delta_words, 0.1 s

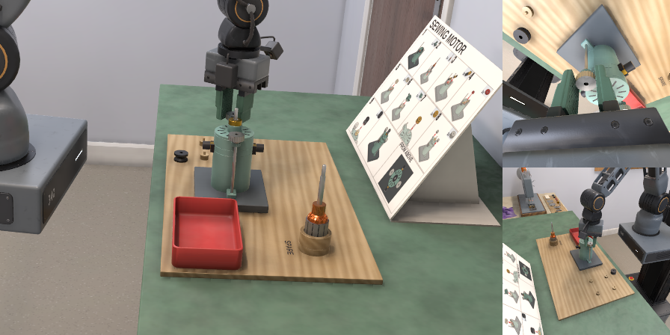R 10 469 1348, 0 100 0, 89 0 -46, 25. Base. Camera 1409, 3 39 92, 100 -8 0

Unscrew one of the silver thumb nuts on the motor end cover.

R up 1 away 1 ccw 31 close 5 B500500500
